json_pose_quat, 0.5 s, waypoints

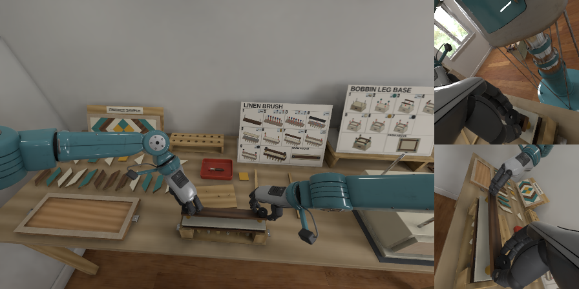R 385 -121 922, 0 -1 -100, 59 80 -1, 29, tips 15 25 124, 21 70 126, 3 69 124. L 391 114 924, 1 1 -100, 57 82 1, 29, tips 16 -25 124, 21 -69 126, 4 -69 125. Base. Camera 133 5 1424, 74 4 -67, 5 -100 0
{"right": {"position": [0.385, -0.121, 0.922], "rotation": [0.001, -0.312, -0.950, 0.005], "gripper": 0.029, "thumb": [0.015, 0.025, 0.124], "index": [0.021, 0.070, 0.126], "middle": [0.003, 0.069, 0.124]}, "left": {"position": [0.391, 0.114, 0.924], "rotation": [0.001, 0.296, 0.955, 0.006], "gripper": 0.029, "thumb": [0.016, -0.025, 0.124], "index": [0.021, -0.069, 0.126], "middle": [0.004, -0.069, 0.125]}, "base": [0.000, 0.000, 0.000]}

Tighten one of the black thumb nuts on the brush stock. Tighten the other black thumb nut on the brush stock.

{"right": {"position": [0.388, -0.121, 0.923], "rotation": [0.001, -0.059, -0.998, 0.000], "gripper": 0.031, "thumb": [0.015, 0.024, 0.124], "index": [0.021, 0.069, 0.126], "middle": [0.004, 0.070, 0.125]}, "left": {"position": [0.390, 0.114, 0.923], "rotation": [0.001, 0.040, 0.999, 0.001], "gripper": 0.031, "thumb": [0.016, -0.024, 0.125], "middle": [0.004, -0.070, 0.125]}}
